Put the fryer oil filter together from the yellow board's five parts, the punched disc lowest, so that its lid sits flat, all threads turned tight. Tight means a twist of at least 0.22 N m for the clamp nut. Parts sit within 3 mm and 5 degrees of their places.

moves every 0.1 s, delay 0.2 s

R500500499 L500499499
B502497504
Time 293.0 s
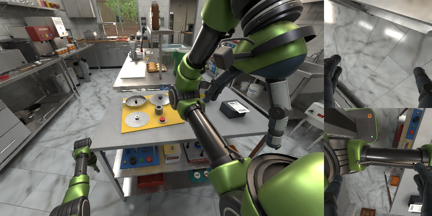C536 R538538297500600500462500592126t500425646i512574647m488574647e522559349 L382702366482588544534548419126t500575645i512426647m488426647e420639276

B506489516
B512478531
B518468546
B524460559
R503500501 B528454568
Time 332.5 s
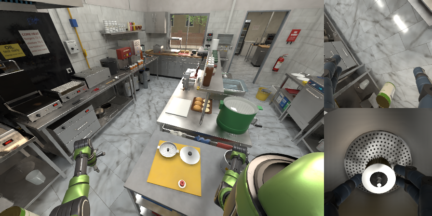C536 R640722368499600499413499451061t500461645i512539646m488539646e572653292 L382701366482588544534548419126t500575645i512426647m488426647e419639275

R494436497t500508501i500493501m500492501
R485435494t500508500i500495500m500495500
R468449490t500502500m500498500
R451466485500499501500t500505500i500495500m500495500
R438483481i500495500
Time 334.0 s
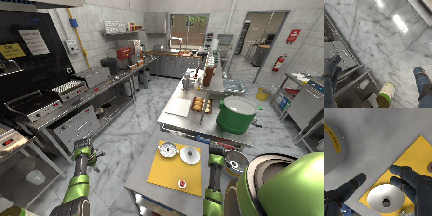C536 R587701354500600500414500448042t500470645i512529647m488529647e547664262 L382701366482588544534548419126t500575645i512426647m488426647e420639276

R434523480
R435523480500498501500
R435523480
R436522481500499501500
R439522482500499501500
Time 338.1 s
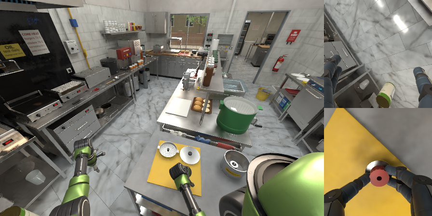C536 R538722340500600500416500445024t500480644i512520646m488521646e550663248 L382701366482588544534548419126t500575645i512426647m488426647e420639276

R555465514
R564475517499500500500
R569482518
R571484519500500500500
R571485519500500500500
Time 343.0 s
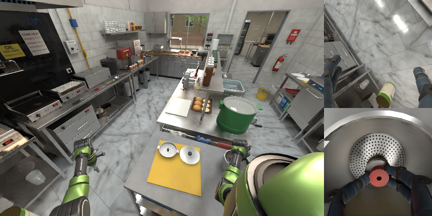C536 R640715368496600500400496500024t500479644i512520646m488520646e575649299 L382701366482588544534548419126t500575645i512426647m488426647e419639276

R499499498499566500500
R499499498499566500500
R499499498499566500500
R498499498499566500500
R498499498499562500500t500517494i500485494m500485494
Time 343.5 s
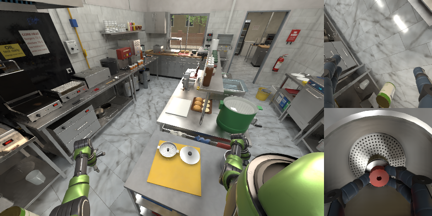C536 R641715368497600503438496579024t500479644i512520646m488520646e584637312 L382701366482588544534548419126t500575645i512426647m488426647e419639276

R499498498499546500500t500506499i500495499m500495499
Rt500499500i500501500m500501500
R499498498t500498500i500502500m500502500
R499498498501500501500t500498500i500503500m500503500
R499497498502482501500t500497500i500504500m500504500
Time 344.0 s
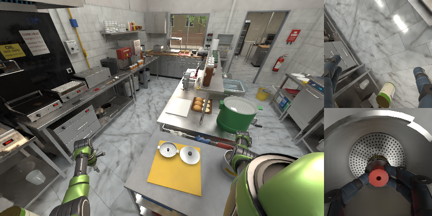C536 R640715368500600503499497600027t500477644i512521646m488521646e593623321 L382701366482588544534548419126t500575645i512426647m488426647e419639276

R500497498502462500500t500494500i500507500m500506500
R499498497502445500500t500493500
R499498498502437500500t500497501
R499498498502434500500m500502501
R500497498502433501500
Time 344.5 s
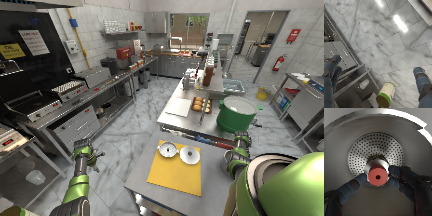C536 R640715368497600505461494592041t500470645i512528646m488527646e585636312 L382701366482588544534548419126t500575645i512426647m488426647e419639275

R501498498501433501500
R501498498501433501500
R501498499501433500500
R500498499501433500500t500503500i500497500m500496500
R499498500501433499500t500505500i500496500m500494500
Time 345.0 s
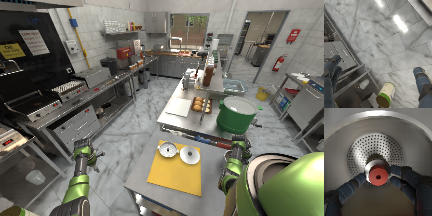C536 R641715368491600502403491524042t500470645i512529646m488529647e577648301 L382701366482588544534548419126t500575645i512426647m488426647e419639275

R499499500501435499500t500505500i500496500m500494500
R500499500501451499500t500505500i500496500m500494500
R501500499501474499500t500504500i500496500
R501500498500509500500i500496500
R500500497500540500500t500505498i500497499m500495498
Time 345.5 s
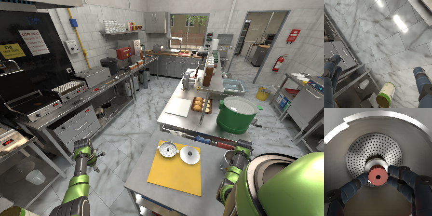C536 R641715368493600495417491444030t500476646i512524646m488522647e575652294 L382701366482588544534548419126t500575645i512426647m488426647e419639276

R500500497500562500500t500510496i500494498m500491497
R500499497500572499500t500511496m500491497
R500499497500576499500t500511496m500491497
R499499496500576499500t500513496i500493498m500489497
R499499496499576499500t500514495i500492498m500488496
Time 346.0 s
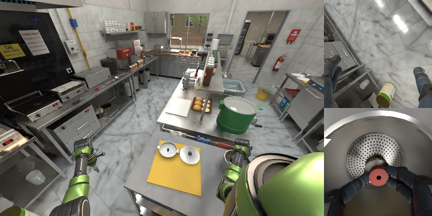C536 R641715368490600500400490501025t500478645i512521646m488520646e577648300 L382701366481588544534548419126t500575645i512426647m488426647e419639275

R498498497499576499500t500515495i500491498
R498498497499576500500t500514495i500492498
R498498497499576500500
R498498498499576501500
R497498498499576501500
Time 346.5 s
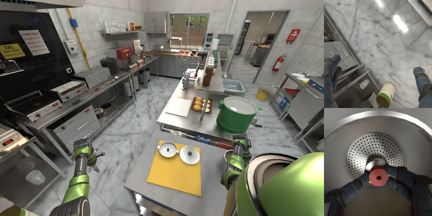C536 R640715368496600509451490587025t500479644i512521646m488520646e585638311 L382701366482588544534548419126t500575645i512426647m488426647e419639276

R497498499500576501500
R497498499500576501500
R497498499500576501500
R497498500500576501500
R498498500501576501500
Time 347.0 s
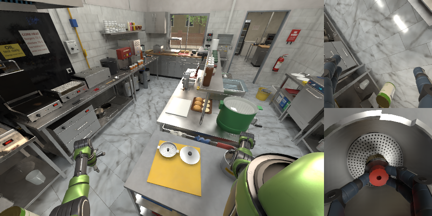C536 R640715368506600508551490586025t500479644i512521646m488520646e595626316 L382701366482588544534548419126t500575645i512426647m488426647e419639276

R498498501501576501500
R499498501501576501500
R499499501501576501500
R500499501502576500500
R500499501502576500500
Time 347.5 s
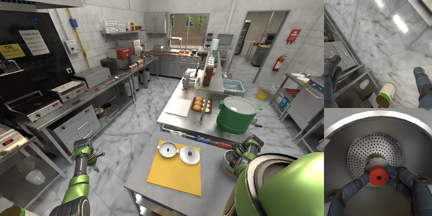C536 R640715368510600499600490499025t500479644i512521646m488520646e594635307 L382701366482588544534548419126t500575645i512426647m488426647e419639276

R500498500502576500500
R501498500501576500500
R501499500501576500500
R501499500501576500500
R501498499502576499500
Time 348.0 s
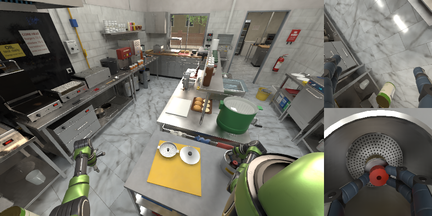C536 R640715368505600491549490413025t500479644i512521646m488520646e584647297 L382701366482588544534548419126t500575645i512426647m488426647e419639276

R501498499502573499500
R501498499502555499500t500513496m500489497
hold
R500498499501513499500
hold
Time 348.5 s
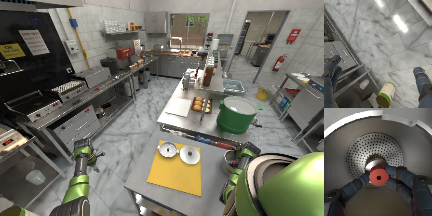C536 R640715368496600492458491410025t500479644i512521646m488520646e577652292 L382701366482588544534548419126t500575645i512426647m488426647e419639275

Rt500511497i500493498
Rm500489497
Rt500510497i500494498m500490497
Rt500506498i500496499m500494498
Rt500501500i500499500m500499500
R499498499500490500500t500499500i500501500m500501500
R499498499499468500500t500497500i500502500m500502500
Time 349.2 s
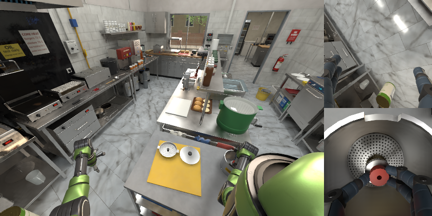C536 R641715368496600493452492413026t500478645i512522646m488521647e577652293 L382701366482588544534548419126t500575645i512426647m488426647e419639275

R498498498499446500500t500496500i500503500m500503500
R498498499500432500500t500494500i500505500m500507500
R498498499501426501500t500494500m500506500
R498498499501424501500t500496500i500503500
R498498499501424501500i500502500
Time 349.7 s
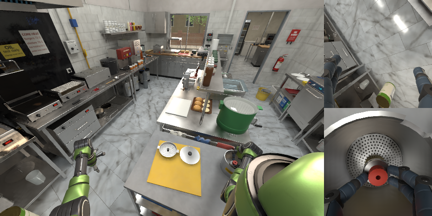C536 R640715368502599490516490402039t500472645i512527646m488528647e581649295 L382701366482588544534548419126t500575645i512426647m488426647e419639276

R498498499501424501500
R498498498500424501500
R498498498500424501500
R498498497499424501500
R498498497499424501500
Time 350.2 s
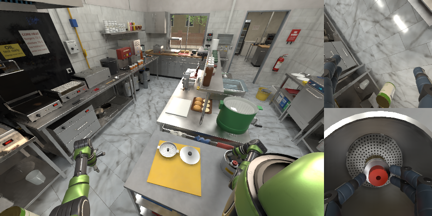C536 R640715368510599497593490465042t500470645i512529646m488529647e591639304 L382701366482588544534548419126t500575645i512426647m488426647e419639275

R498498497499424501500
R498497497499425501500
R499497496499425501500
R500497497499424500500
R500498497499424500500
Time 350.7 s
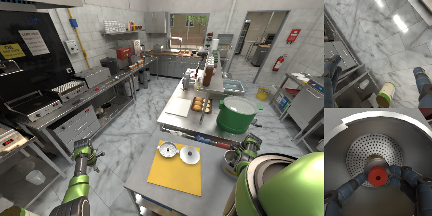C536 R640715368507600506577490563042t500470645i512529646m488529647e596627314 L382701366482588544534548419126t500575645i512426647m488426647e419639275

R500498497499424500500
R500498497499424499500
R501498498499424499500
R500499498499424499500
R501499499499424499500
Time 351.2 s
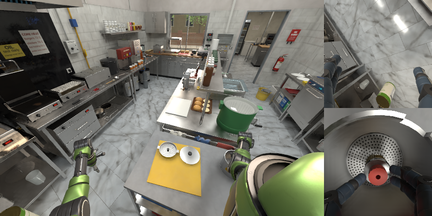C536 R640715368498600510484490598042t500470645i512529646m488529647e588634313 L382701366482588544534548419126t500575645i512426647m488426647e419639275

R500499499500424499500
R500498499500424499500
R500498499500424499500
R500498499501424499500
R500499500501425499500t500504500i500496500m500494499
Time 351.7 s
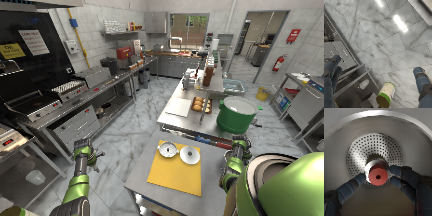C536 R640715368490600503407490535042t500470645i512529646m488529647e579646303 L382701366482588544534548419126t500575645i512426647m488426647e419639275

R500499500501425499500
R500499500501435498500t500504500i500496500m500495500
R501499500502457498500t500504500i500496500m500496500
R501500499501489499500t500504500i500496500m500496500
R500500498501525500500t500501500i500499500m500499500
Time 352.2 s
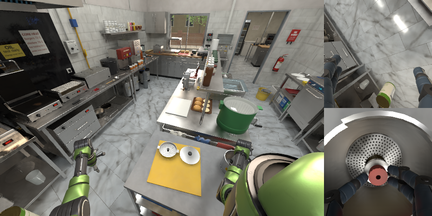C536 R640715368493600494417491445032t500475645i512524646m488523646e575651295 L382701366482588544534548419126t500575645i512426647m488426647e419639276

R500500497500552501500t500508497i500494498m500493498
R500499497501568500500t500516494i500488496m500487496
R500499497500574499500t500519493i500487496m500486495
R500498497500576499500t500520492i500486496m500485495
R499498497499576499500
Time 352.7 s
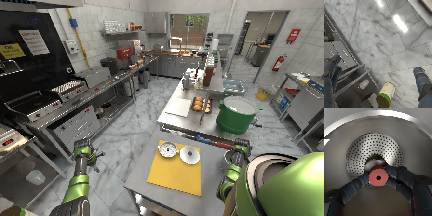C536 R640715368490599501401490501025t500478644i512521645m488520646e576649299 L382701366481588544534548419126t500575645i512426647m488426647e419639275

R499498497499576499500
R498498497499576499500t500518493i500487496m500486495
R498498497499576500500
R498498497499576500500
R498498498499576501500
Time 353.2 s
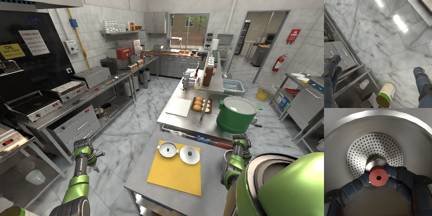C536 R640716368496600509451490587025t500478644i512520646m488520646e584639310 L382701366482588544534548419126t500575645i512426647m488426647e419639275

R497498498499576501500t500517494i500488496m500487496
R497498499500576501500
R497498499500576501500
R497498499500576501500
R498498500501576501500
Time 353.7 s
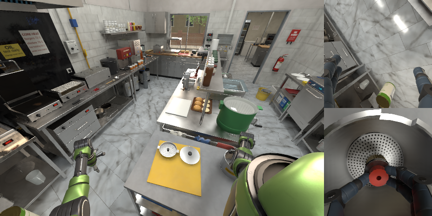C536 R640716368506600508551491586025t500478644i512520645m488520646e595626317 L382701366482588544534548419126t500575645i512426647m488426647e419639276

R498498500501576501500
R498498501502576501500
R499498501502576501500
R499498501502577501500
R500498501501576501500
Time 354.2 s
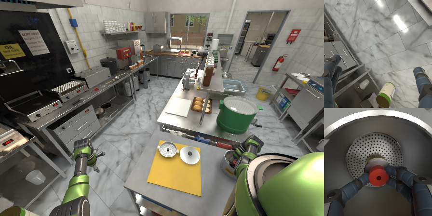C536 R640716368510600499600490499025t500478644i512520646m488520646e594633308 L382701366482588544534548419126t500575645i512426647m488426647e419639275

R500498501501576500500
R500498500501576500500
R501498500502576500500
R501498500502576500500
R501498499502576499500
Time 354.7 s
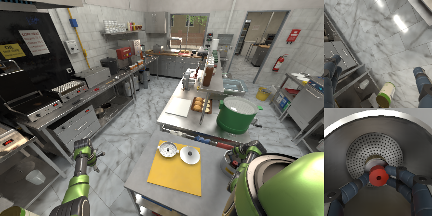C536 R640716368504599491548490413025t500478644i512520646m488520646e585646297 L382701366482588544534548419126t500575645i512426647m488426647e419639275

R501498499501576499500
R501498499502565499500
R501498500502543499500t500516494
hold
hold
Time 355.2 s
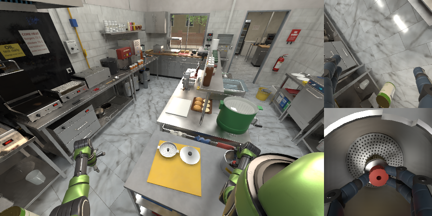C536 R640716368496600492458491410025t500478644i512520646m488520646e577652292 L382701366482588544534548419126t500575645i512426647m488426647e419639275

hold
Rt500515495
Rt500512496i500491497m500489496
Rt500505499i500496499m500496499
R500497499500497500500t500499500i500501500m500501500
R499497499499479500500t500498500i500501500m500501500
R498498499499456500500t500497500i500502500m500502500
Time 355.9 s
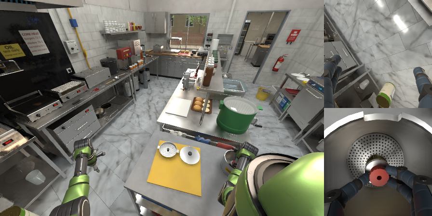C536 R641715369496600493452492413027t500478644i512522646m488522646e577652293 L382701366482588544534548419126t500575645i512426647m488426647e420639276

R497498498499437500500t500496500i500503500m500503500
R497499499500428501500t500495500i500505500m500506500
R498498499501425501500t500495500
R497499499501424501500t500497501i500503500
R498498499501424501500
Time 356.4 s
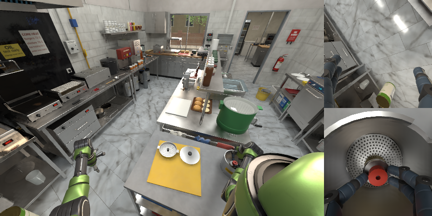C536 R640715368503599490526490404038t500472644i512527646m488527646e582648295 L382701366482588544534548419126t500575645i512426647m488426647e419639276

R498498498501424502500i500501501
R498498498500424502500
R498498497500424502500
R498498497499424501500
R498497497499424501500
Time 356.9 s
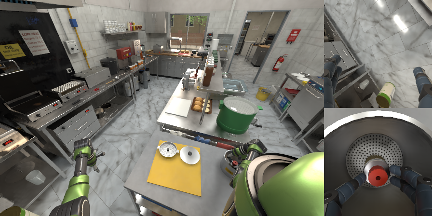C536 R640715368510600498596490475041t500470645i512529647m488529646e592637305 L382701366482588544534548419126t500575645i512426647m488426647e419639275

R498497497499424501500
R498497497499424501500
R499497496499424500500
R499498497499424500500
R500498497499424500500
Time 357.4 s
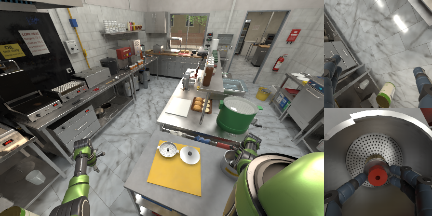C536 R640715368506600507570491571041t500470645i512529647m488529646e596625315 L382701366482588544534548419126t500575645i512426647m488426647e419639275

R500498497499424500500
R500498497499424499500
R500498498500424499500
R500498498500424499500
R501499499500424499500
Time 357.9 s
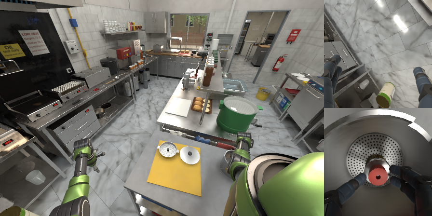C536 R640715368497600509474490596041t500470645i512529647m488529646e587635312 L382701366482588544534548419126t500575645i512426647m488426647e419639275

R501499499500424498500
R500499499500425498500
R500499499500425499500
R500498500500425499500t500503500i500496500m500497500
R500498500501424499500t500505500i500494500m500495500
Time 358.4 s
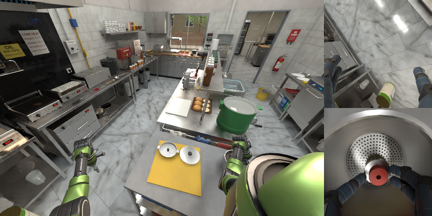C536 R640715368490600502404490525041t500470645i512529647m488529646e578647302 L382701366482588544534548419126t500575645i512426647m488426647e419639275

R500499501501427499500t500505500
R500499500502445499500t500505500i500495500m500495500
R501500500502471499500t500502500i500499500m500499500
R500500498501508499500t500507498i500494498m500495499
R500500497500540500500t500515495i500487496m500489497
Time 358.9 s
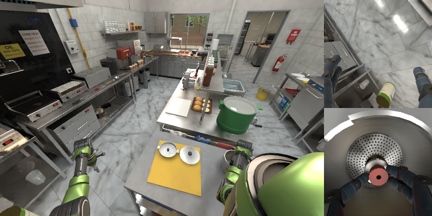C536 R641715368493600495418491443030t500476645i512523647m488523646e575651295 L382701366482588544534548419126t500575645i512426647m488426647e419639276

R500499497500562500500t500513495i500488496m500490497
R500499497500572500500t500511496i500491497m500493498
R500499497500575499500t500512496m500493498
R499498497500576499500t500513496i500490497m500492498
R499498497499576499500t500514495i500489497m500491497
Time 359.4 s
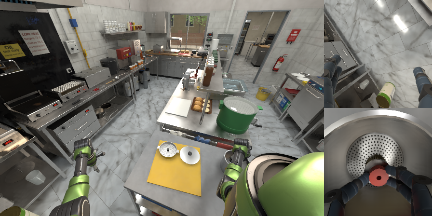C536 R641716368490599502401490512025t500478644i512521646m488521646e577648300 L382701366482588544534548419126t500575645i512426647m488426647e419639275

R498498497499576499500
R498498497499576500500
R498498497499576500500
R498498498499576501500
R497498498499577501500
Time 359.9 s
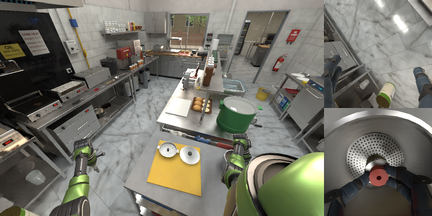C536 R640716368497600509460490591025t500479644i512520646m488520646e585638311 L382701366482588544534548419126t500575645i512426647m488426647e419639276

R497498499499577501500
R497498499500577501500
R497498499500576501500
R497498500500576501500
R498498500501576501500
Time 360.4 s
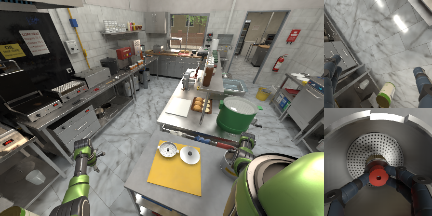C536 R640716368507600507559490580025t500478644i512520646m488520646e595626316 L382701366482588544534548419126t500575645i512426647m488426647e419639276

R498498500501576501500
R499498500502576501500
R499498501502577501500
R499499501502577501500
R500499501502577501500
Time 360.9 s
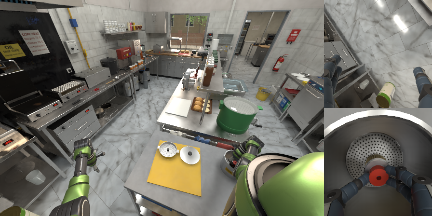C536 R640716368510599498599490489025t500478644i512520646m488520646e594635307 L382701366482588544534548419126t500575645i512426647m488426647e419639275

R500498501502576501500
R501498500502576500500
R501499500502576500500
R501499500501576499500
R501498499501576499500
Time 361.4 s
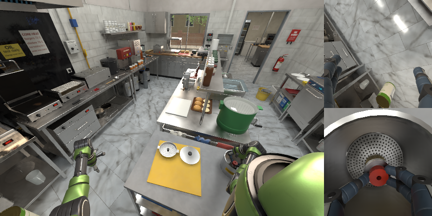C536 R640716368503600491539490408025t500478644i512520646m488520646e584647297 L382701366482588544534548419126t500575645i512426647m488426647e419639275

R501498499501573499500
R501498499502554499500
R500498499502532499500
hold
hold
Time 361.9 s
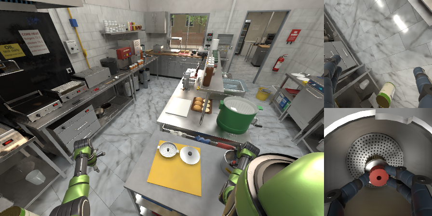C536 R641716368496600492455491411025t500479644i512520646m488521646e577652293 L382701366482588544534548419126t500575645i512426647m488426647e419639275

hold
hold
Rt500507498i500494498m500495499
R500497499500496500500t500501500i500499500m500499500
R499497499500477500500t500499500i500501500m500501500
R498498499500454500500t500497500i500502500m500502500
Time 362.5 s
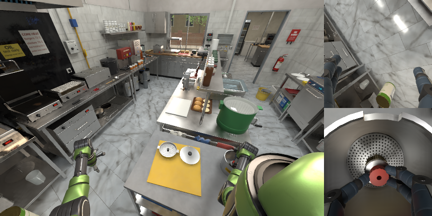C536 R640716368496600492453491412026t500478645i512521647m488521646e577652293 L382701366482588544534548419126t500575645i512426647m488426647e419639275

R498498499500436500500t500496500i500503500m500504500
R498499499500428500500t500495500i500506500m500505500
R498498499501425501500t500494500m500505500
R498499499501424501500t500497501i500504500
R498498499501424501500
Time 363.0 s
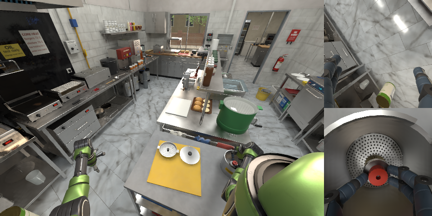C536 R640716368503599490528490405038t500472645i512527647m488527646e583648295 L382701366482588544534548419126t500575645i512426647m488426647e419639276

R498498498501424501500
R498498498500424501500m500501500
R498498497500424501500
R498498497499424501500
R498498496499424501500
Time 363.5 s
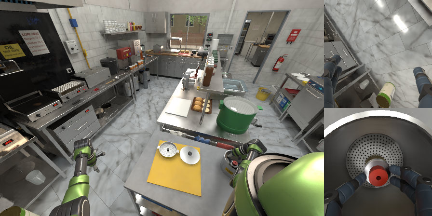C536 R640716368510599498597490477041t500470646i512529647m488529646e592637305 L382701366482588544534548419126t500575645i512426647m488426647e419639275

R498497497499424501500
R499497497499424501500
R499497497499424500500t500499500
R500497497499424500500
R500498496499424499500
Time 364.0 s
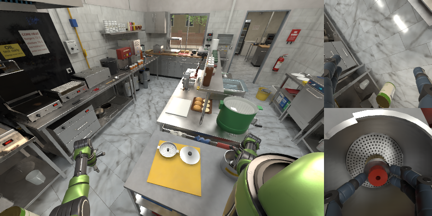C536 R640716368506600507568490572041t500470646i512529647m488529646e596625316 L382701366482588544534548419126t500575645i512426647m488426647e419639275

R500498497499424499500
R500499497499425499500
R500498498499425499500
R501498498499424499500
R501499499499424499500
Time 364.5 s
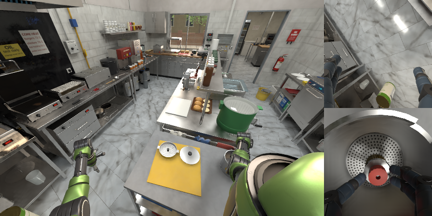C536 R640715368497600509472490596042t500470646i512529647m488529646e587635312 L382701366482588544534548419126t500575645i512426647m488426647e419639275

R501499499500424499500
R500499499500424499500
R500499499501424499500
R500498500501424499500t500505500i500495500m500497501
R500498500501424499500m500496501
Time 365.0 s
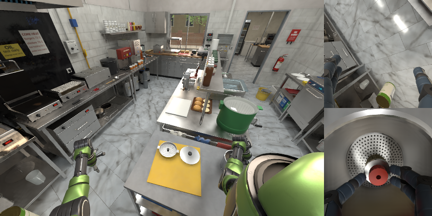C536 R640716368490599502403490523042t500470646i512529647m488529646e578647302 L382701366482588544534548419126t500575645i512426647m488426647e419639275

R500498501501428498500t500505500i500495500m500495500
R501499500501448498500t500505500i500495500m500494500
R501500499502475499500t500504499i500497499m500497499
R500500498501512500500t500512496i500491497m500491497
R499500497501542500500t500514495i500488497m500489497
